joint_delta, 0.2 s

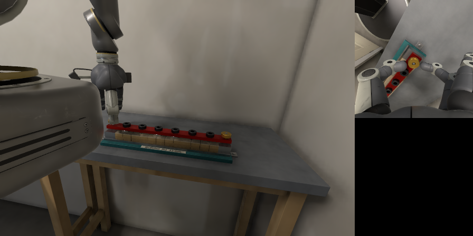R joints 0 20 27 140 -30 28 -12, 368 147 75, 0 0 -100, 63 78 0, 32, tips 0 -29 158, 30 122 160, 0 26 160, -30 118 162. Torso joints 817. Base. Camera 15 -262 268, 85 41 -33, 45 -89 5

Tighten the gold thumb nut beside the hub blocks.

R555509557502450508290499t500500500i500502499m500499500r500507494 B500500500
